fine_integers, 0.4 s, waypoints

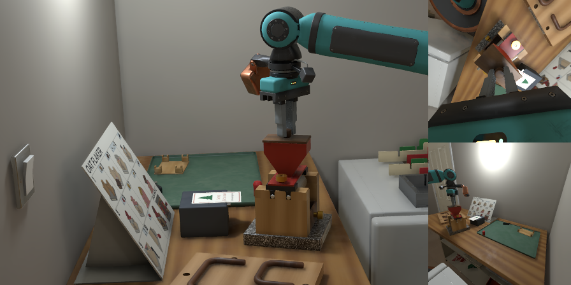R 476 -140 247, -1 0 -100, 72 70 -1, 19. Base. Camera 557 1390 616, 5 -97 -25, -100 -4 -5
47577,-14031,24691,-12172,-28919,106,1928,0,0,0

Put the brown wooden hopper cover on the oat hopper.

47601,-14067,24580,-12163,-28911,100,3127,4,3,-1
